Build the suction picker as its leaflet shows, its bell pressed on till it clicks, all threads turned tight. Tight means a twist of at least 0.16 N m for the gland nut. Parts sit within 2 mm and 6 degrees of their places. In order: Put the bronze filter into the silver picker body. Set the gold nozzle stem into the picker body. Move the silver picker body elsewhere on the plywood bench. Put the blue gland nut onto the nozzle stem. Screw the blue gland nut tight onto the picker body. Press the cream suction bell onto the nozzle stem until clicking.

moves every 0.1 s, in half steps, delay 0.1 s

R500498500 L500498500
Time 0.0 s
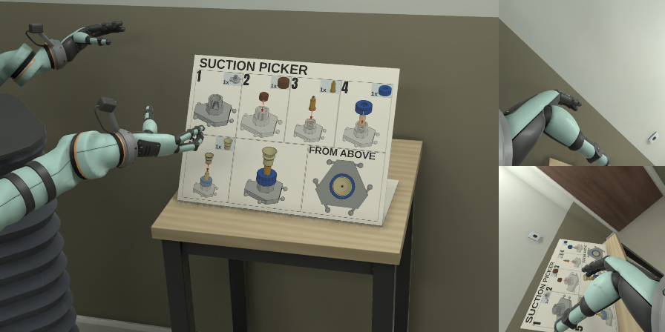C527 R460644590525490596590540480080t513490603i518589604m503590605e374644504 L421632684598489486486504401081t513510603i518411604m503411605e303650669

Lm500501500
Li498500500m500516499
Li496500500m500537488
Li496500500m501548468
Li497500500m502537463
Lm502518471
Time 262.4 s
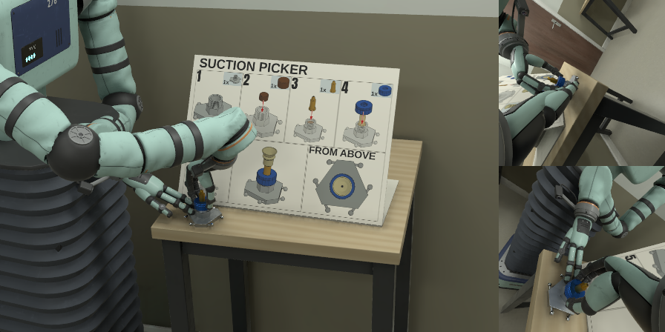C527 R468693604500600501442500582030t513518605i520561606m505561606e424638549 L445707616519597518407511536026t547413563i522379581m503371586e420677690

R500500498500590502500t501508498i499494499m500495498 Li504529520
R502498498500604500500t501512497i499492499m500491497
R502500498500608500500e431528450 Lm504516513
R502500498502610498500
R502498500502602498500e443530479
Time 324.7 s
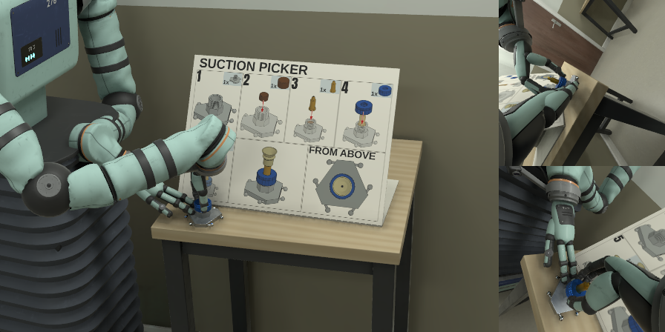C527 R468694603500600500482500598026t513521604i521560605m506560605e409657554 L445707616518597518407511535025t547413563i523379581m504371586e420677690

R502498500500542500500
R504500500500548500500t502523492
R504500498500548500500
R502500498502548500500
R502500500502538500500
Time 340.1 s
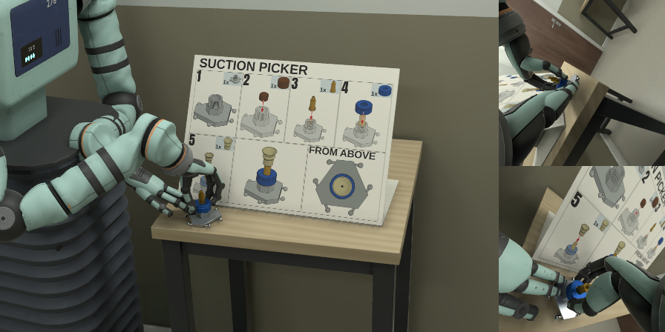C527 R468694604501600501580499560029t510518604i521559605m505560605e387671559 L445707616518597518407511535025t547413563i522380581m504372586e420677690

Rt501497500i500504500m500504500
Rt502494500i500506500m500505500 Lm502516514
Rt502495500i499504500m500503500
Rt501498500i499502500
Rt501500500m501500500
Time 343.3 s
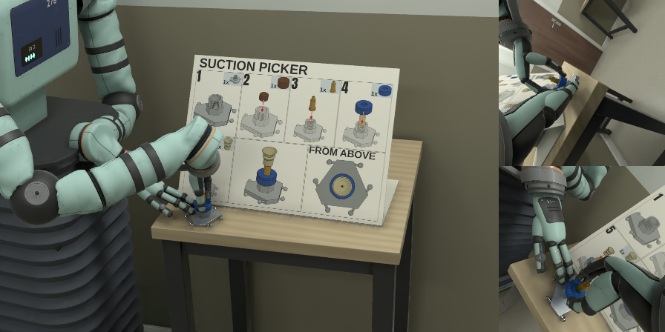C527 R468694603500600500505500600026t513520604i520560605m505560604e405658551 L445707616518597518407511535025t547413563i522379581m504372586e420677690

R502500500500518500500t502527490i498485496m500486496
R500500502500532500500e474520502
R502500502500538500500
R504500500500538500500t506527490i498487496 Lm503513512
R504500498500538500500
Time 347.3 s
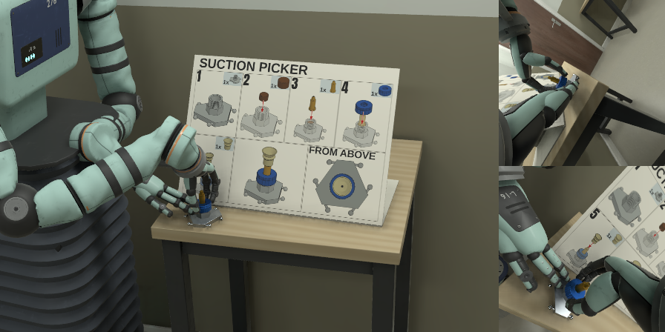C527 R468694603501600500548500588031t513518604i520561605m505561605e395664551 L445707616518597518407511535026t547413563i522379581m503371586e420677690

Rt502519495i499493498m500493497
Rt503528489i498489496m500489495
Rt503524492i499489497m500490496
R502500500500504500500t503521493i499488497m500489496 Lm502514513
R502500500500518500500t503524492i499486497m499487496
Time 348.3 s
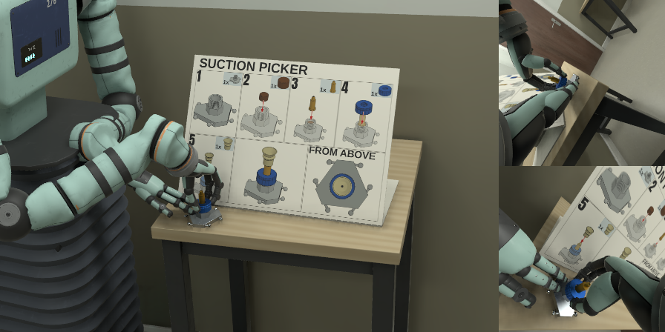C527 R468694603500600500572500569024t507522604i521559605m505559605e391667554 L445707616518597518407511535026t547413563i522379581m504371586e420677690

R504498500500522500500
Rt512528489
R504500498500502500500
Rt513529489
Li507529519m502515513
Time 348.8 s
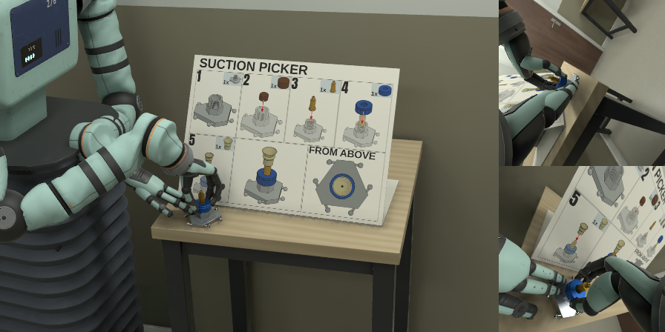C527 R468694603500600500581500559024t508521604i521558605m505559605e388670557 L445707616518597518407511535026t547413563i522379581m504371585e420677690

hold
hold
hold
Rt507516496i498493498m500493498 Li507529519
Rt499500500i500499500m500500501
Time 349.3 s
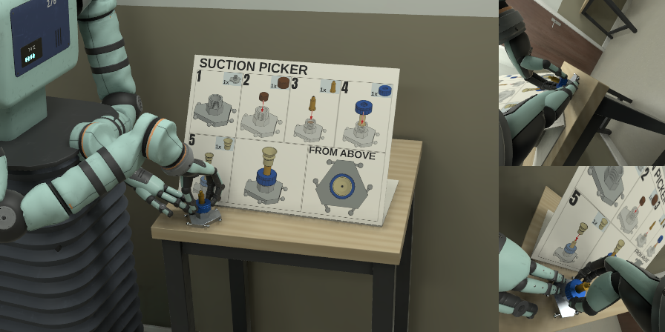C527 R468694603500600500581500559025t509521604i521559605m505558605e388670557 L445707616518597518407511535025t547413563i522380581m504371586e420677690

Rt500499500i500501500m500501500 Li507529520
R504500500t500499500i500502500m500502500
Rt501499500i500503500m500502500
Rt501498500i500503500m500503500 Li507528520m501515513
Rt503493500i499506500m500505500
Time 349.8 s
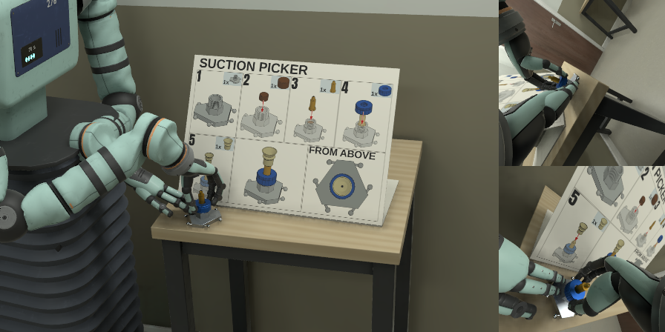C527 R468694603500600500581500559030t508518604i522561605m505561605e388670557 L445707616518597518407511535025t547413563i523379581m504371585e420677690

Rt504494500i499504500m500504500
Rt503497500i499502500
Ri499500500
Rt501501500
hold
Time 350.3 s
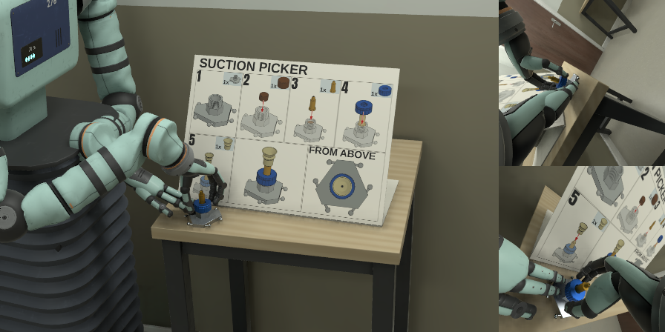C527 R468694603500600500581500559039t512513604i520565605m505565605e388670557 L445707616518597518407511535026t547413563i523379581m504371585e420677690

Li506529520
hold
hold
Lm501514514
hold
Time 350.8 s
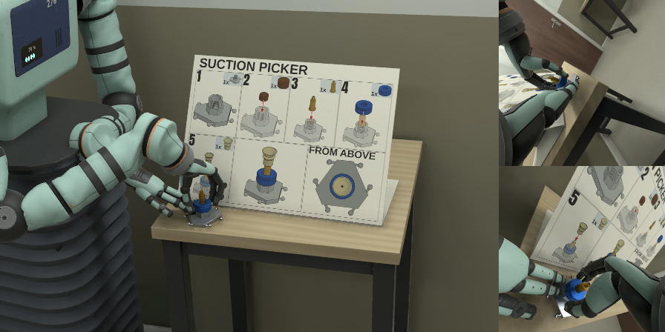C527 R468694603500600500581500559039t512513604i520565605m505565605e388670557 L445707616518597518407511535025t547413563i523379581m504371586e420677690

Rt500503500i500497500m500496500
R502498500t500505500i500495500m500495500 Li506529519m501514513
R502498502m500495500
Rt500501500i499500500m500499500 Li507528519m502514513
Rt501508499i499497500m500496499 L500528506m502513512
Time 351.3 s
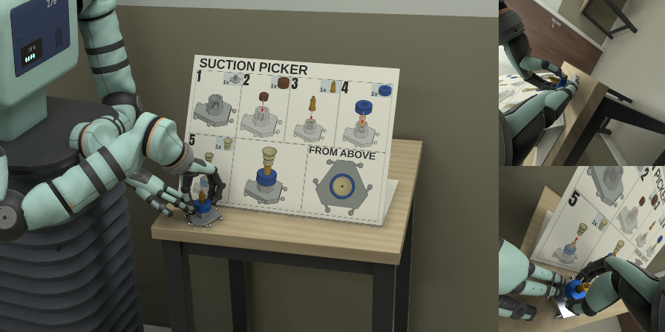C527 R468693603500600500581500559031t513517604i520561605m505561605e388670557 L445707616518597518407511535025t547413563i522380581m503371586e420677690

Rt501515497i499493499m500493498 L502512502m502514512
Rt501512497i500494499m500494498 L506498500
Rt501509498i500496499 L506486498i505526517m501514511
R500498500m500496499 L502480500i504525514
Rm500497499 L487480509i504520511m500507504
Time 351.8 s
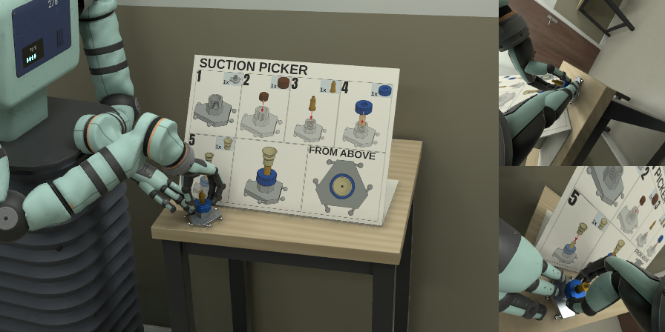C527 R468694603500600500581500559027t513519604i520559605m505558605e388670557 L447702615513597521406505535014t547413563i526391591m505382596e418677688

Rt500507499i500498500m500498500 L475478519i504512506m499497498
Rt500502500i500499500m500499500 L474462525i501499500m499487490e468502502
Rt500499500i500501500m500500499 L477450523i498480488e468500496
Rt500498500m500501500 L485466513i494477485m499491492
R498494500t500501500i500499500m500499500 Li496482487m500496495
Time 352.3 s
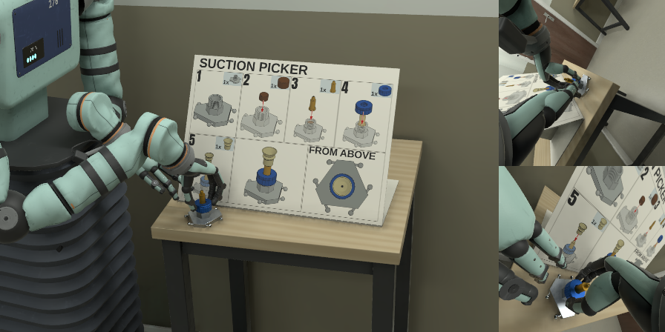C527 R468694603500600500581500559030t513518604i520561605m505560605e388670557 L441693620509597523407500536017t547413563i529394594m504374590e411678687

R498476500t500500499i500499500m500500499 Li495490491
R500460502t500496500i500504500m500503500
R500456502t500493500i500508500m500508500 L498498502m500499499
R498458502m500508501
R498476502
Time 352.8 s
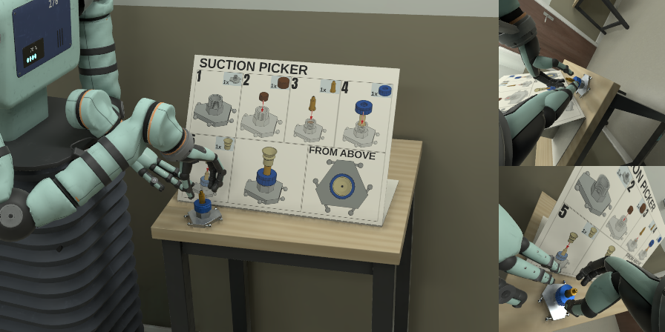C527 R468685603500600500581500559039t513513604i520566605m505564605e391668556 L441693620509597524407500536025t547413563i523380582m504371586e409678687

R498492500t500498500m500503500
hold
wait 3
R498498502
R496496504 L498500500
hold
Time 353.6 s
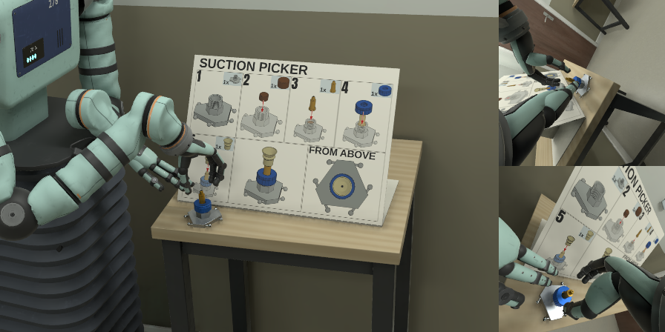C527 R468683603500600500581500559045t513511604i520568605m506569605e392668555 L441693620509597524407500536025t547413563i523380582m504371586e409678687

R498498502
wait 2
Lt504502501i500502502
Lt517518511i499509509m500506506
Lt517542527i498519517m501518514
Lt497566538i498527519m501532518
Lt461579533i499520513m501532513
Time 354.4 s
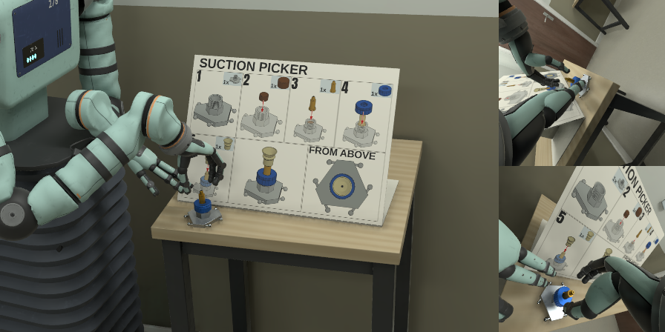C527 R468683603500600500581500559045t513511604i520568605m506569605e392668555 L441693620509597524407500536032t560427572i522387590m504377592e409678687

Lt454559520i499515508m501522507
Lt462536505m500511502
Lt481518498m500504501
Lt491505498m500502500
R500480498502500500500 L504480502498500502500t495495499i500506501m500506500
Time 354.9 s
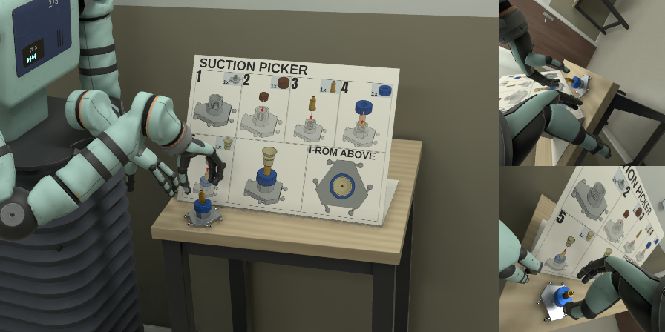C527 R468683603500600500581500559045t513511604i520568605m506569605e392668555 L441693620509597524407500536081t517506605i520411604m505410605e409678687

R500452492504500502500 L512454507496500506500t497488500i500511501m500512500
R503456478511498511500e521482481 L525446512489500509500t499487500i500514501m500512500
R508484460519494517500e511484477 L541452517483500513500t500487500i500512500m500512500
R508498464517494513500 L535468514485500511500t500494500i500511500m500512500e534500504
R503498484510498507500 L516486507494500506500t500494500i500504500m500510500e563498516
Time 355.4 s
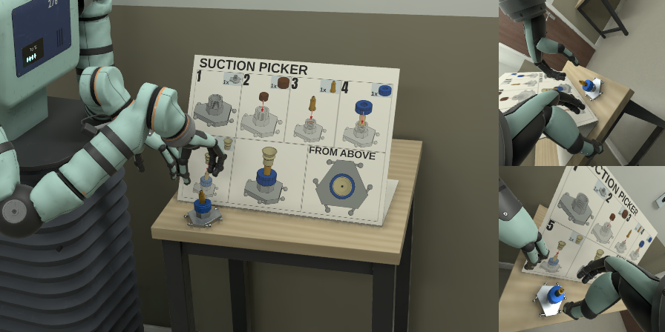C527 R469677598493599509580500561045t513511604i520568605m505569605e395664551 L447683622501599516407496536058t513494604i520425606m505423605e408678685

Li500504500m500505500e575494521
Lt500496500i500501500m500501500e575490519
Lt501488499i500506499m500504499e573486514
R500498500t499502500i500498500m500499500 L500496502t500499500i500501500m500501500e571482512
R506500474508496506500t500503500 L523482511490498507500t500502500i500501500m500501500e571478524
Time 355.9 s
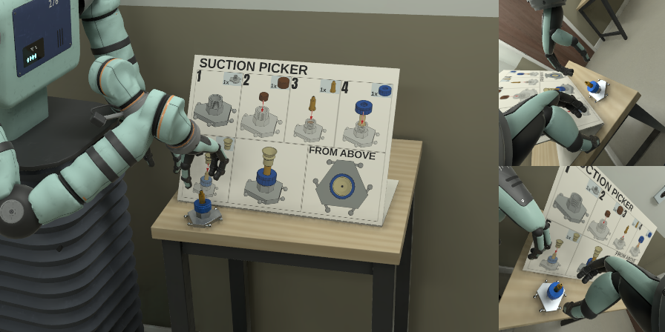C527 R469677597490599513579500561045t513511604i520568605m505569605e395664550 L449682623499599513407495536042t513486604i520432605m505432605e427675689

R512500441519492517500t500510500i500496500m500496500 L553462523479496515500e572474542
R515500421523490519500t500501500i500499500m500499500 L568442528473494516500e571468548
R515504413521490517500i500499500m500498500 L570430528471494514500e563464546
R513504425515492513500 L568422528471492508500e550470537
R507500442510492509500 L564418528474490504500
